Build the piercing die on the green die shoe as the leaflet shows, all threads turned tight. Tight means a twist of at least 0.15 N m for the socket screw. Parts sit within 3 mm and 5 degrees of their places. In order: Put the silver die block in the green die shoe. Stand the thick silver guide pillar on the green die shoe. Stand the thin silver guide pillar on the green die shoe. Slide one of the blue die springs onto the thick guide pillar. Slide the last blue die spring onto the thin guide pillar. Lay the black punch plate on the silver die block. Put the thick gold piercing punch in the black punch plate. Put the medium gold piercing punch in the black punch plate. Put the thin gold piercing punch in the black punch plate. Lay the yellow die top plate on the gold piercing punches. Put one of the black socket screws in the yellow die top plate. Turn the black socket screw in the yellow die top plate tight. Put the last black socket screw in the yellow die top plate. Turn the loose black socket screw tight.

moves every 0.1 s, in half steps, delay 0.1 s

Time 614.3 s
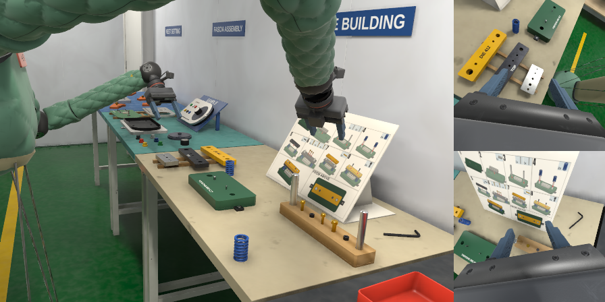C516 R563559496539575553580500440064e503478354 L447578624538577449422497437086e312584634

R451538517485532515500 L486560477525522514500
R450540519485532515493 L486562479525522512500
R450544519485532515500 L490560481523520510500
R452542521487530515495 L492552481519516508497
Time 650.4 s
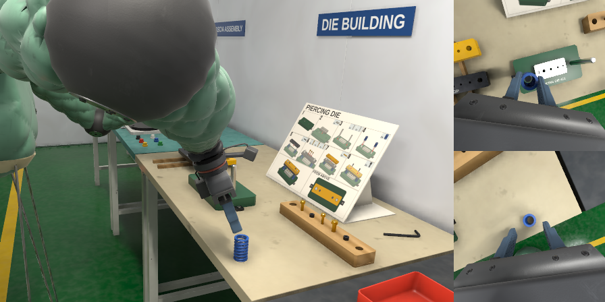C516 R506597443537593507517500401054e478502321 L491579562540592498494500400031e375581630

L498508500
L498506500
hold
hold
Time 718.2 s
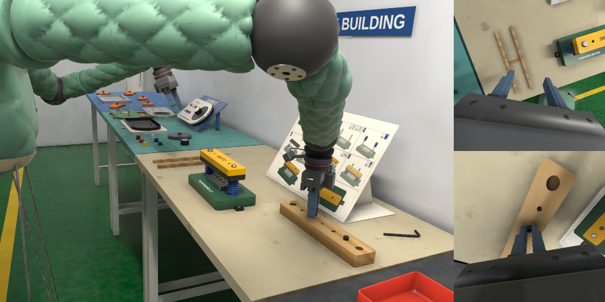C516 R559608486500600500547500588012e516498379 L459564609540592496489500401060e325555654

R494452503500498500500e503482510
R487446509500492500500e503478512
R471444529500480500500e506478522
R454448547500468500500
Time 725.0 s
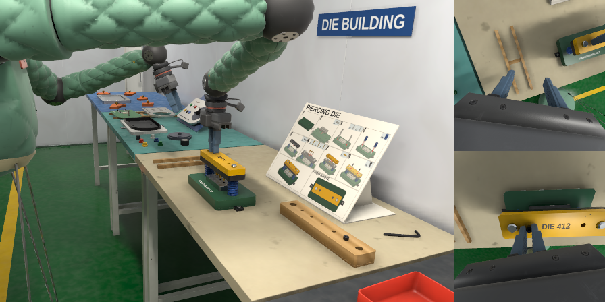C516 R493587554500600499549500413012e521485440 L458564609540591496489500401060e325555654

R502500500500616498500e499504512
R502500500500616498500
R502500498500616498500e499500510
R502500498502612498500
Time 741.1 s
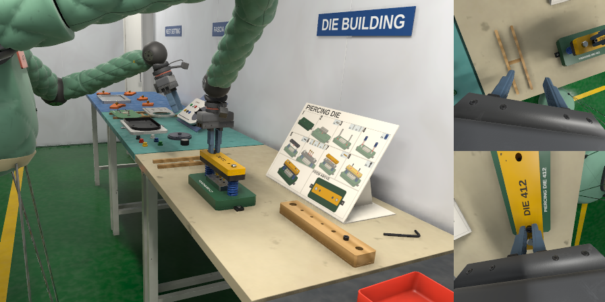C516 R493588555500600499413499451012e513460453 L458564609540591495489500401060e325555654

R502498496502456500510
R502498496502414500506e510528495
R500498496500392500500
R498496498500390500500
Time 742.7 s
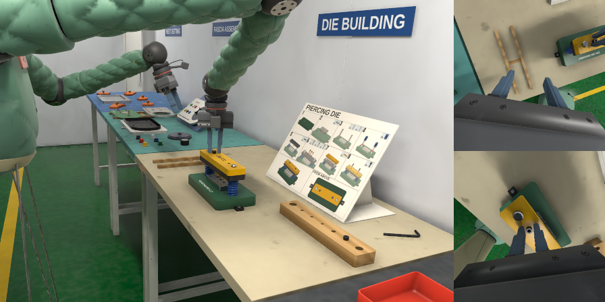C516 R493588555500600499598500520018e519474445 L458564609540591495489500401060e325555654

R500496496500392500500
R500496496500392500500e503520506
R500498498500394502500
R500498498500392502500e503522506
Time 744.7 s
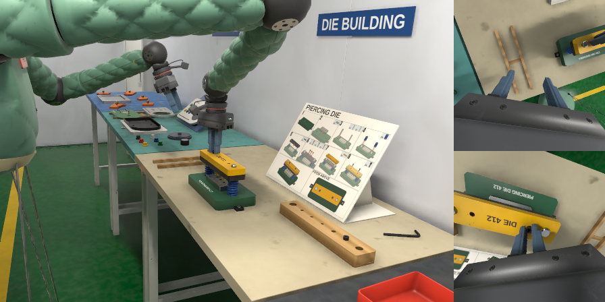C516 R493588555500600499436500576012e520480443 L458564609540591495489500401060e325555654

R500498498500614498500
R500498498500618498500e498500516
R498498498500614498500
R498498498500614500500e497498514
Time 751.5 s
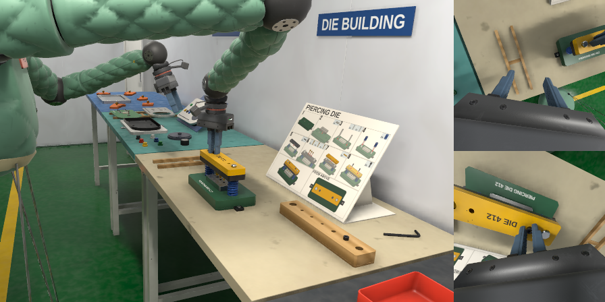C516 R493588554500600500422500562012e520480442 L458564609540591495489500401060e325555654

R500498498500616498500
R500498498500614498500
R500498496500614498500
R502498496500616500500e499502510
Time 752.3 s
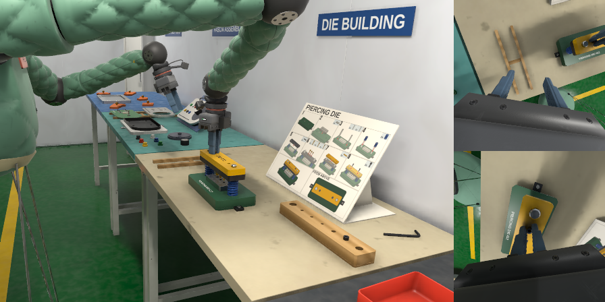C516 R493588555500600500567500574012e519477444 L458564609540591495489500401060e325555654

R499498494500616500500
R499498494500614500500
R499498494500616500500e496496518
R499498494498612500500
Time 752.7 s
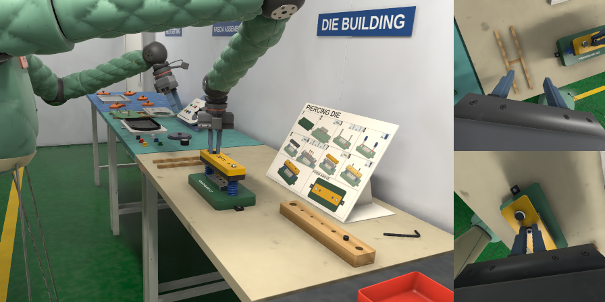C516 R493588555500600500600500490012e519474445 L458564609540591495489500401060e325555654

R497498494498614500500
R497498494498614500500e496494518
R497498494500614500500
R497498494500614500500
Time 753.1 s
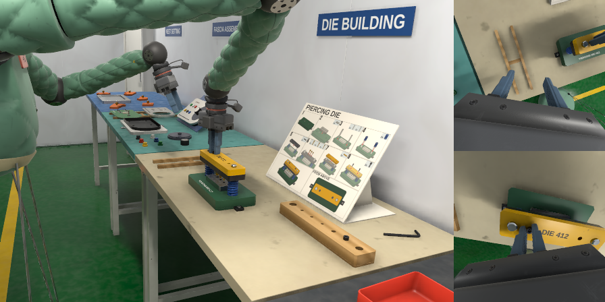C516 R493588555500600500568500427012e518471446 L459564609540591495489500401060e325555654

R497498494498614500500e494494521
R500498496498616500500
R500498496498598498500
R500498496500570498500
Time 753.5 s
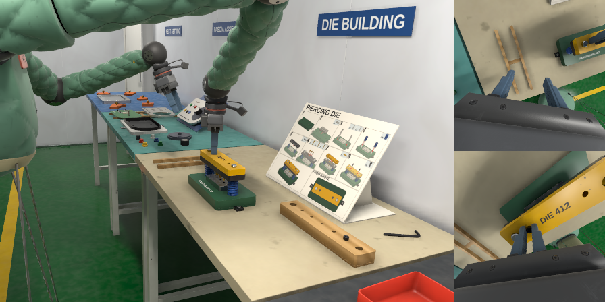C516 R493588554500600500484500401012e516467448 L458564609540591495489500401060e325555654

R500498496500548500500
R500498496500482500500
hold
hold
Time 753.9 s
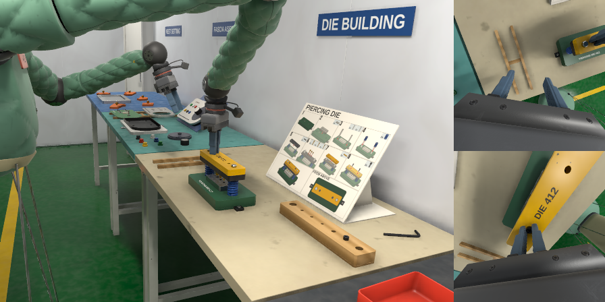C516 R493588554500600500467500406012e516467448 L459564609540591495489500401060e325555654

hold
hold
R498498496500500500510
R498498496500500500509
hold
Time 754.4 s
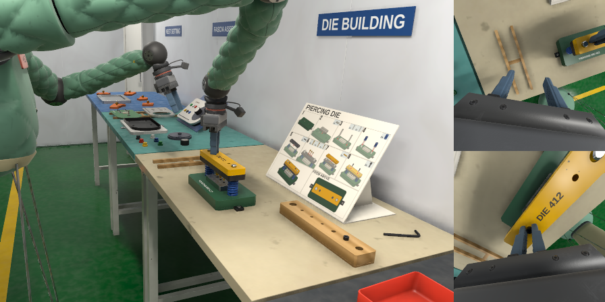C516 R493588554500600500474500403012e516467448 L458564609540591495489500401060e325555654

hold
R498488498
R500472498
R505460489500494500500
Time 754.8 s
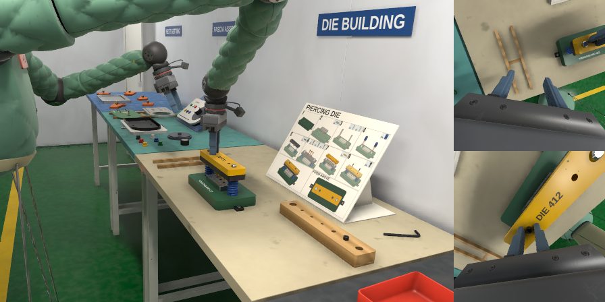C516 R493587554500600500474500403021e516466448 L459564609540591495489500401060e325555654

R516462476500484500500e502490476
R524474461500474500500e505498465
R534484453500466500500e508508457
R539492446500462500500e511516447
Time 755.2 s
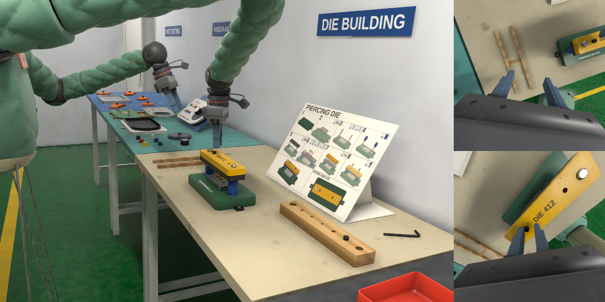C516 R496581551500600500484500401021e516463442 L458564609540591495489500401060e325555654

R541498446500460502500e511520447
R539500446500460500500
R539502446500462500500
R539502444500462500503
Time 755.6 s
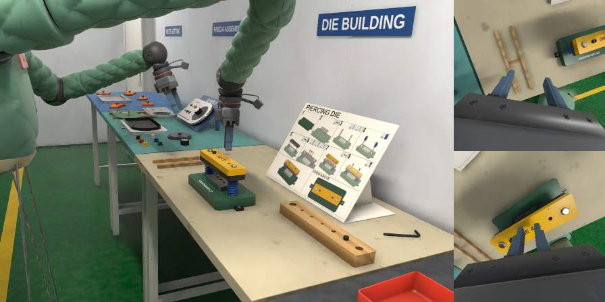C516 R505581539500600500516500401021e519465426 L459564609540591495489500401060e325555654

R539504446500462500500
R539502444500460500500
R539504446500460500500e502516458
R539504444500460500500e500514458
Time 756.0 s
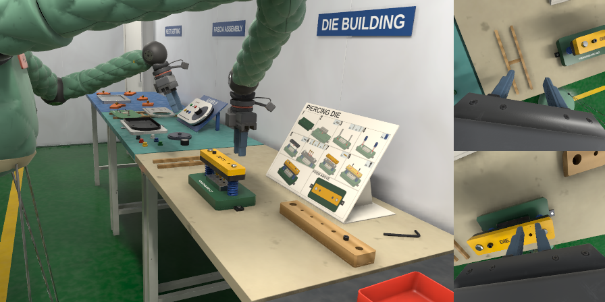C516 R513582529500600500539500408024e519468417 L458564609540591495489500401060e325555654

R539502446500462500500e500516458
R539502446500462500500e500518458
R539502448500462500500
R539504446500462500500
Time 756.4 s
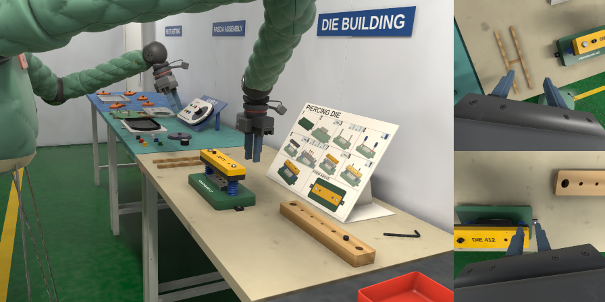C516 R522583517499600500566500425024e518470403 L459564609540591495489500401060e325555654

R541504444500460498500
R539504446500462498500
R537502446500462500500
R539502446500460500500e496532458
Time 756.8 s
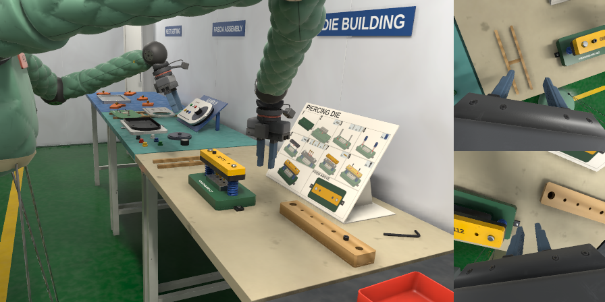C516 R531584507500600500584500446024e517473392 L459564609540591495489500401060e325555654

R539502446500460500500e494528456
R539504446500462500503e495524464
R541502446500462500500e493516467
R539502448500462500500e493514471
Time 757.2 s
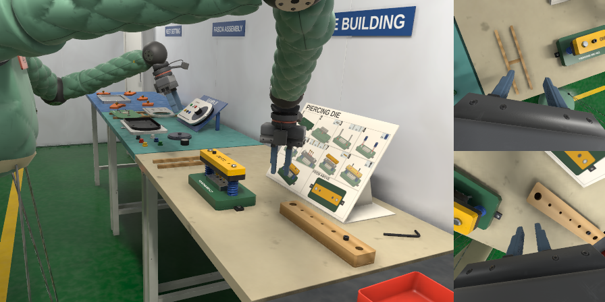C516 R540585496500600500596500472027e515477382 L459564609540591495489500401060e325555654

R539504446500460500500e493518471
R539502446500460500500e493516473
R539504446500460500500e493516475
R539504446500462500500e494516478
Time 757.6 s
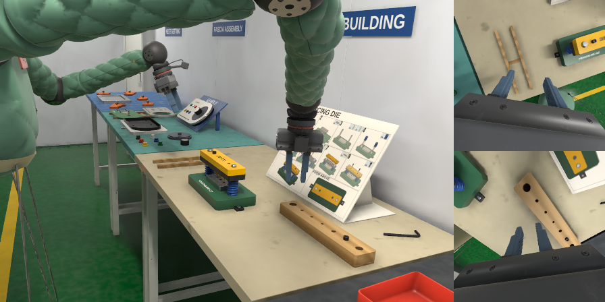C516 R547586486499600500600501497027e513479375 L459564609540591495489500401060e325555654

R537502448500462500500e494514480
R539504446500460500500
R539504448500460500500e493532475
R539508446500462500500e493544473
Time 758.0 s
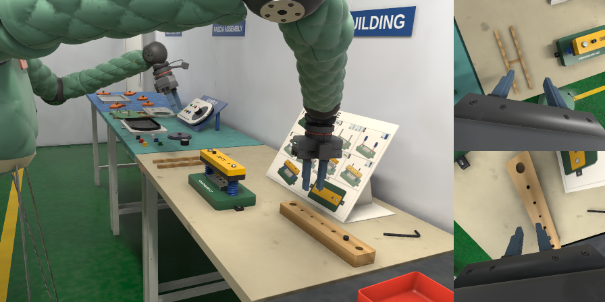C516 R557588474499600500596501529027e510483366 L459564609540591495489500401060e325555654

R539510446500462498500
R537514446500462498503
R537516448500462500500
R534522455500464500500
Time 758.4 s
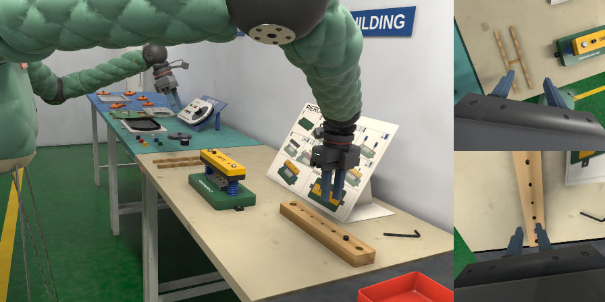C516 R565590465500600500586500551027e508487361 L459564609540591496489500401060e325555654

R530528461500468500500
R521532470500476498500
R510530481500488498500
R503522492500494500500
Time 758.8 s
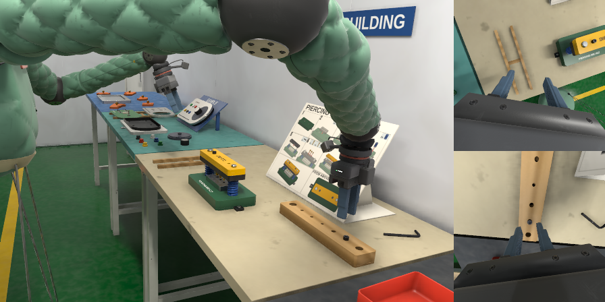C516 R572597456500600500572500570030e507492358 L459564609540591496489500401060e325555654

R500508498
hold
hold
hold
hold
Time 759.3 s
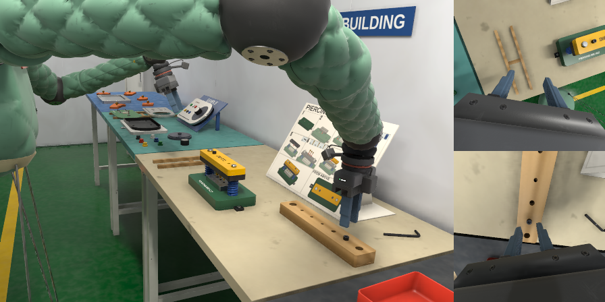C516 R572600456499600500571501571030e507493359 L459564609540591496489500401060e325555654

R496496502
hold
hold
R498496500
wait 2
R498508498
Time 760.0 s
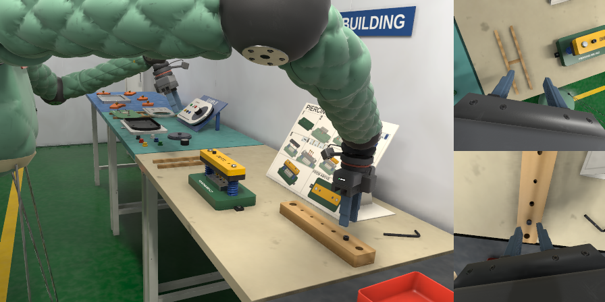C516 R572600456499600500571501571030e507493359 L459564609540591496489500401060e325555654

R498520498e512506523
R498532498500500498500
R498534500
R496532498
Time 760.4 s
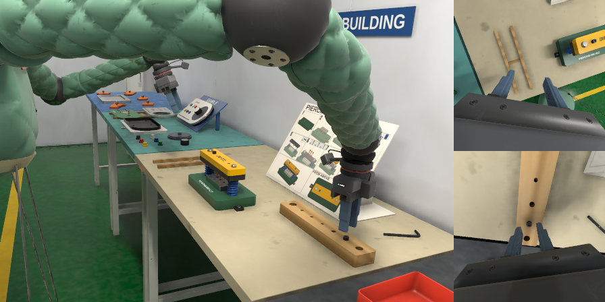C516 R572605456500600500571500571030e508494361 L459564609540591496489500401060e325555654

R498522500
R498510498
hold
hold
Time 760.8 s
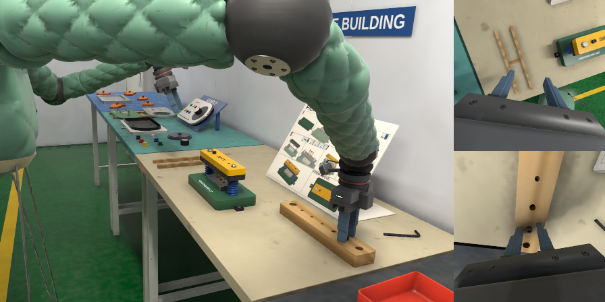C516 R572609456500600500571500571030e509496361 L459564609540591496489500401060e325555654

R498496500
R498498500500502500471
hold
R498496500
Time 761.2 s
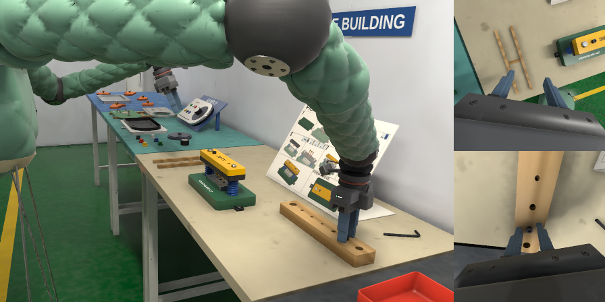C516 R572610456500600500571500570030e509496361 L459564609540591496489500401060e325555654

hold
hold
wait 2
R498484498
R498468500
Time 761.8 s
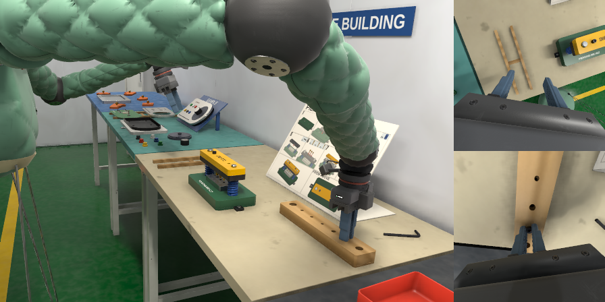C516 R572609456500600500571500570012e509495361 L459564609540591496489500401060e325555654

R494454503500498500500
R489446507500494500500
R474446527500484500500e505482512
R458450548500472500500e513478527
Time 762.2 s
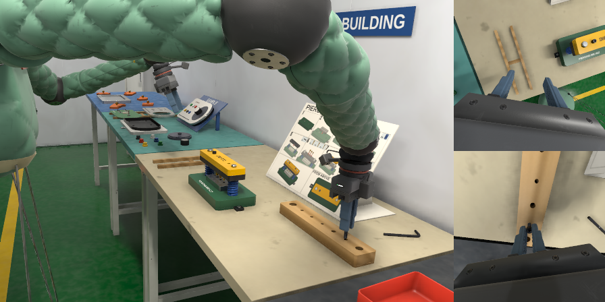C516 R571600457500600500569500572012e507492359 L459564609540591496489500401060e325555654

R444458562500464500500
R440464564500460500500
R438470566500460500500
R440472566500460500500e520488544
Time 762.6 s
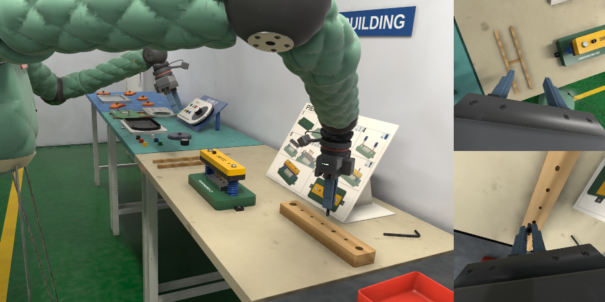C516 R560592469501600500548500588012e509488363 L459564609540591495489500401060e325555654

R438472566500460500500e521488546
R438472566500460500500e521486550
R440474564500460502500e521490550
R440472564500460502500e521490554
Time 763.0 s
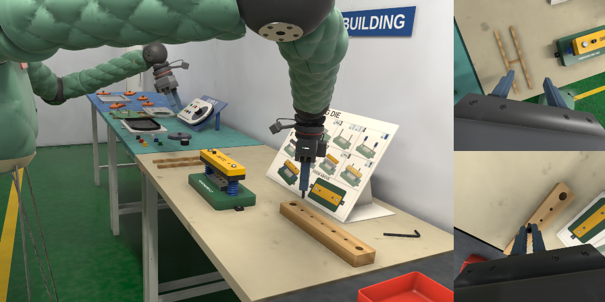C516 R549588481501600500524500597012e511486369 L459564609540591496489500401060e325555654

R440474564500462500500e522492558
R438474564500460500500e520488556
R438472566500460500500e520488562
R440472562500462500500e518490561
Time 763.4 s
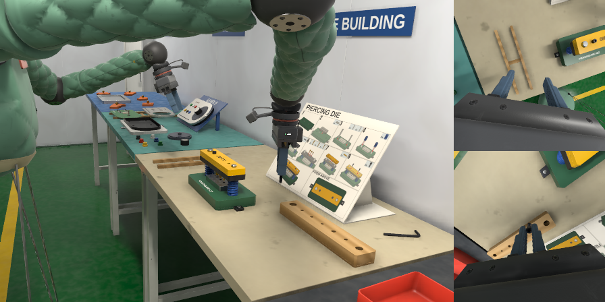C516 R536583495500600500495500600012e515482378 L459564609540591496489500401060e325555654

R440472564500460500500e518490565
R442474562500460502500e518494565
R440476564502460502500e517494569
R440480564502460500500
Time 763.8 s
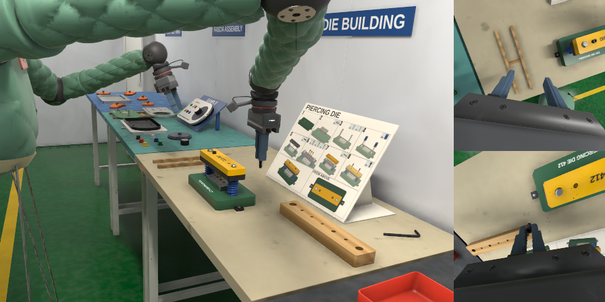C516 R524577509500600500467500594012e517479389 L459564609540591495489500401060e325555654

R440484564500460500500
R442488562500462500500
R447502555500466500500e513504569
R456514544502472500500e510512561
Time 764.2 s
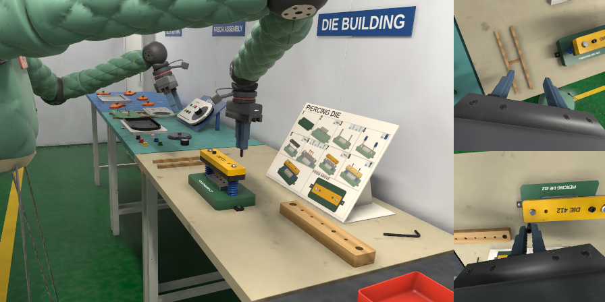C516 R510575524500600500439500579012e520477406 L458564609540591495489500401060e325555654

R471520529502480500500e507514550
R483524512500490500500e507520529
R494514501e504516520
R498506496
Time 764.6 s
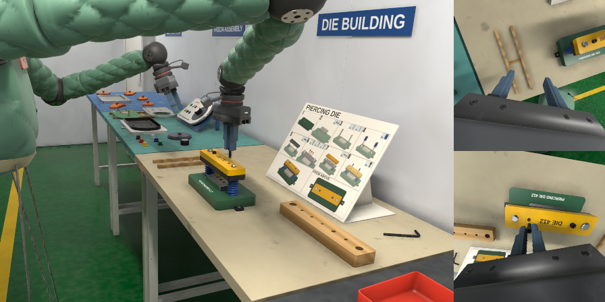C516 R504579530500600500430500571012e521479412 L459564609540591495489500401060e325555654

hold
hold
hold
hold
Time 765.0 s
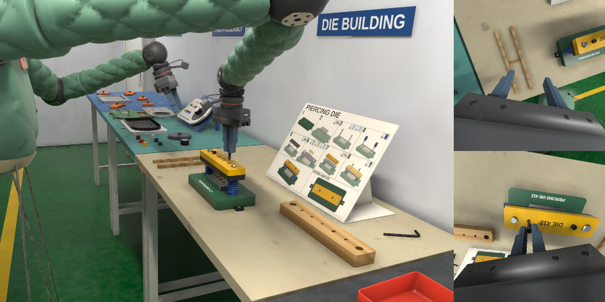C516 R504580530500600500430500571012e521479412 L458564609540591495489500401060e325555654

hold
R502500496
hold
R500498496
hold
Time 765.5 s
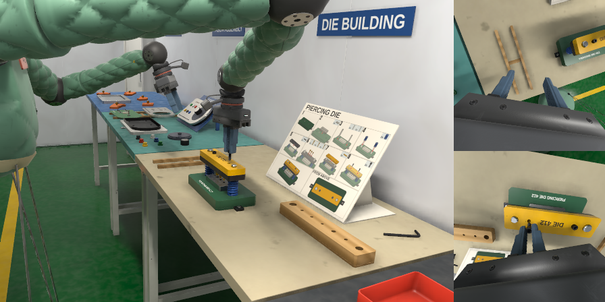C516 R505580529500600500430500572012e521479412 L459564609540591495489500401060e325555654

hold
R498498496
R495502494502498500500
R495506492502498502500
R497508494
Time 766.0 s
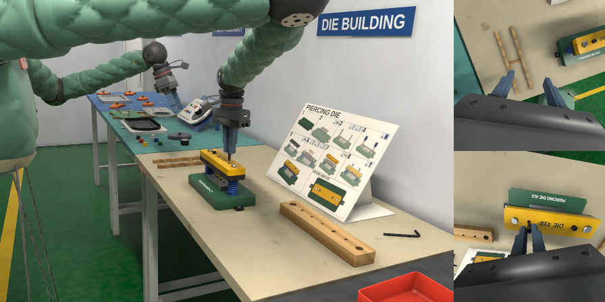C516 R504581529500600501429499571012e521480411 L458564609540591495489500401060e325555654

R500508496
R498508498
R498506498
R498508498
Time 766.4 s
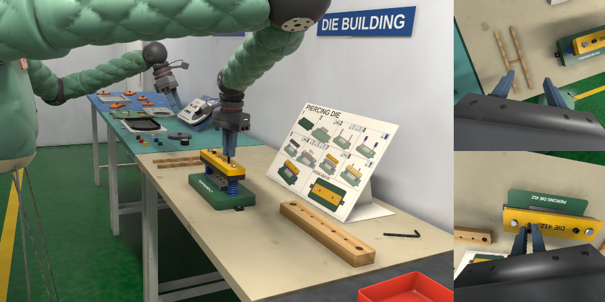C516 R504583529499600501429499571012e521481411 L459564609540591495489500401060e325555654

R500508496
R500508496
R500508496
R498508498
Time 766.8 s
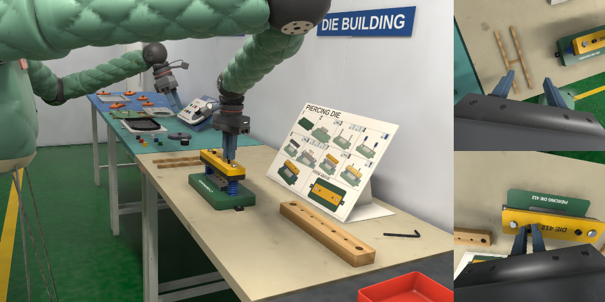C516 R504585529499600501429499571012e522483412 L459564609540591495489500401060e325555654

R498508498
R498506498
R498506496
R498498496500500500500
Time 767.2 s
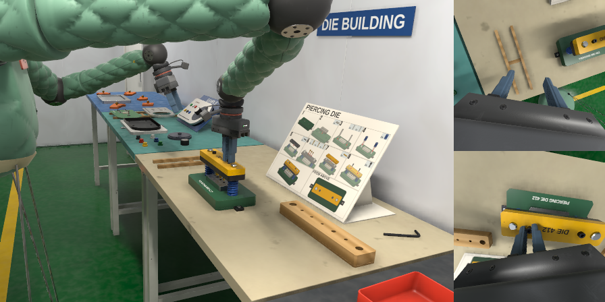C516 R504587529500600500430499571012e522484412 L459564609540591495489500401060e325555654

R498496498
hold
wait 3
R498498498500544500500
R498498498500588500500e503508506
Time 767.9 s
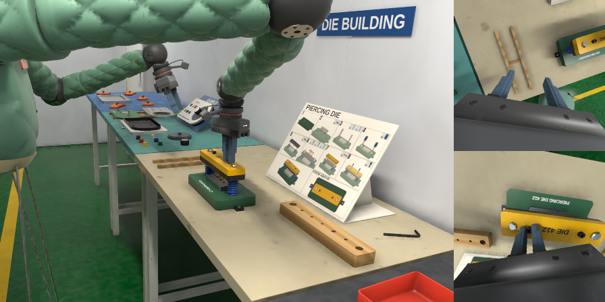C516 R504587529500600500432500573012e522484413 L459564609540591495489500401060e325555654

R498498498500608500500
R498498498500610502500e501506510
R498498498500612502500
R498498498500612500500
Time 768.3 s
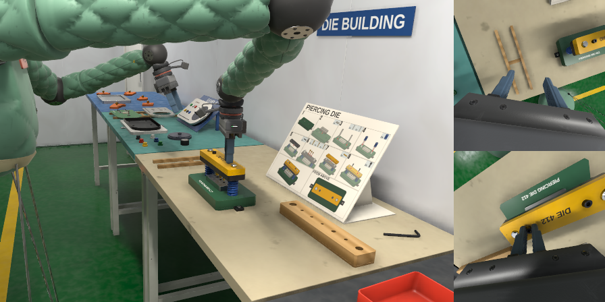C516 R504587529500600500503500600012e522484413 L458564609540591495489500401060e325556654

R498498498500610500500e503506506
R498498498500614500500
R498498498500614500500e503506506
R498498498500614502500
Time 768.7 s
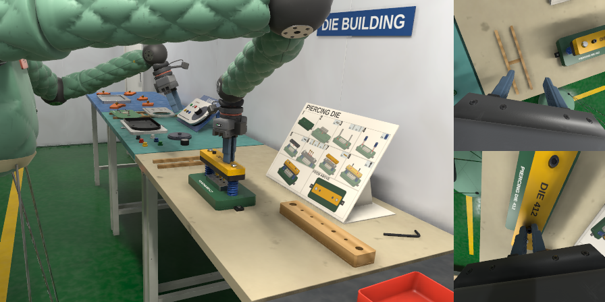C516 R504587529500600500574500567012e522484413 L459564609540591495489500401060e325555654

R498498496500610502500e501506508
R498498496500614500500
R498498496500610500500e501504510
R498498496500612502500
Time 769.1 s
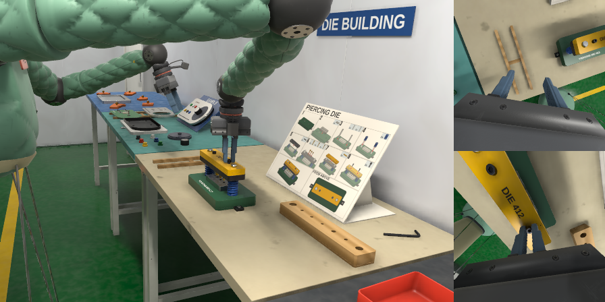C516 R504587529500600500600500493012e522484413 L458564609540591495489500401060e325555654

R498498496500610502500
R498498496500614500500e503508506
R498498496500612500500
R498498496500612502500e501506510
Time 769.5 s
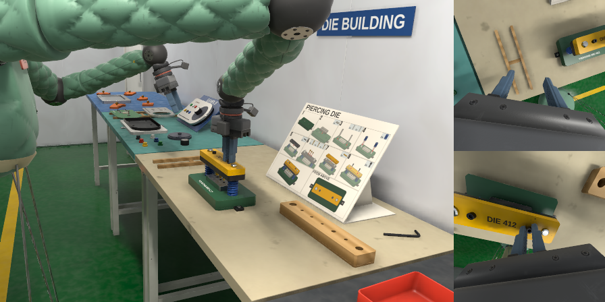C516 R504587529500600500565500424012e522484413 L459564609540591495489500401060e325555654

R498498496500614502500
R498498496500610502500e501506508
R498498496500612502500
R496498496500610502500
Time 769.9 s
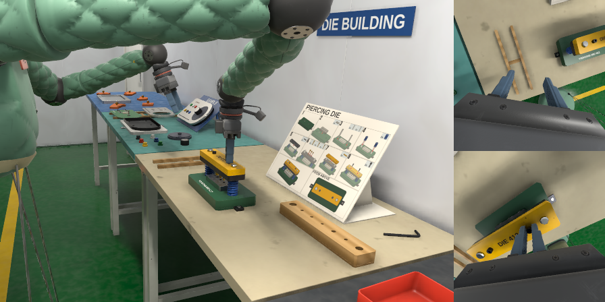C516 R504587529500600501499501400012e522484412 L458564609540591495489500401060e325555654

R496498496500614500500e503510508
R496498496500606502500
R496498498500568502500e501502512
hold
